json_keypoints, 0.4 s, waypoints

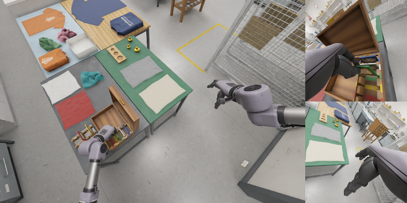R 482 -321 1237, 0 0 -100, 100 0 0, 96, tips 15 -12 123, 26 105 124, 5 106 125, -16 106 122, -40 102 103. L 364 255 939, 6 -8 -99, -92 38 -9, 0, tips 14 -39 124, 21 -51 125, 5 -45 62, -12 -43 56, -28 -40 51. Base. Camera 220 -2 1772, 41 -1 -91, -3 -100 0
{"right": {"points": [481.9, -320.8, 1357.3, 423.9, -320.8, 1237.3, 539.9, -320.8, 1237.3], "thumb": [15.0, -12.1, 123.1], "index": [25.9, 105.4, 124.4], "middle": [5.0, 106.3, 125.3], "ring": [-16.1, 106.2, 121.7], "little": [-39.7, 102.0, 103.2]}, "left": {"points": [355.9, 264.4, 1058.6, 354.3, 258.5, 938.3, 372.7, 250.9, 940.1], "thumb": [14.4, -39.4, 124.0], "index": [20.7, -51.0, 125.3], "middle": [5.0, -45.4, 62.5], "ring": [-11.8, -43.0, 56.1], "little": [-27.7, -40.0, 50.9]}, "base": [0.0, 0.0, 0.000]}

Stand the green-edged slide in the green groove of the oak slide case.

{"left": {"points": [353.5, 263.0, 1055.5, 353.0, 258.5, 935.2, 371.6, 251.3, 937.0], "thumb": [19.2, -56.2, 117.7], "index": [19.2, -34.9, 117.6], "middle": [5.0, -44.5, 63.0], "ring": [-11.6, -42.7, 56.0], "little": [-27.5, -40.1, 50.9]}, "base": [0.1, 0.0, 0.000]}
